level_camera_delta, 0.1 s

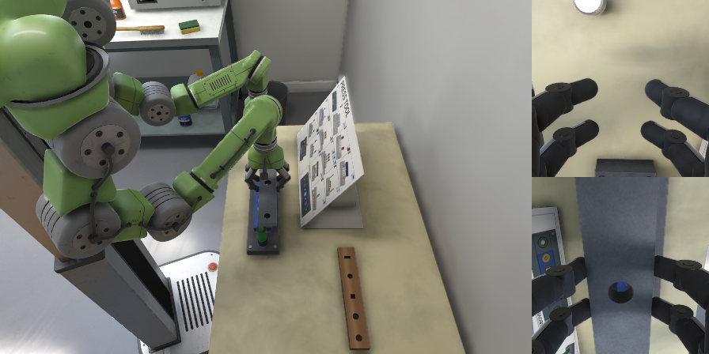R -34 765 610, 0 100 0, -100 0 2, 41, tips 19 -29 145, 18 29 146, -18 29 146, -18 -29 146. L -60 827 897, 0 100 0, 100 0 -2, 35, tips 19 26 147, 18 -25 147, -18 -25 146, -18 25 147. Base. Camera 927, -4 77 64, 100 5 0

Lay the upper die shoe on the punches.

R486508501500500500485t500532486i500454476m500455476r500546476 L500500500500500500501t500501500i500500500m500501500r500500500 B500500500
